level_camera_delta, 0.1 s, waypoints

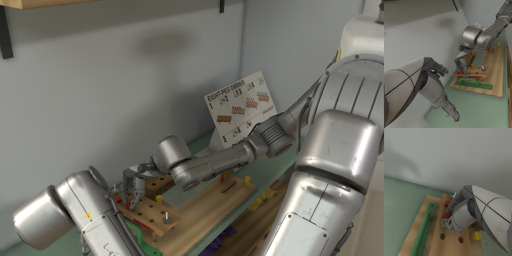R -169 679 895, -24 95 -20, -65 0 76, 7, tips 16 34 134, 17 67 135, 7 48 68, -11 47 60. L -205 540 643, 6 93 35, 12 34 -93, 104, tips 9 10 133, 25 -112 135, 7 -113 135, -11 -113 131. Camera 759, 1 44 90, 100 -2 0

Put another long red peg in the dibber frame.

R500500501500498500501t500499500i500500500m500500500r500499500 L500500500501499500500
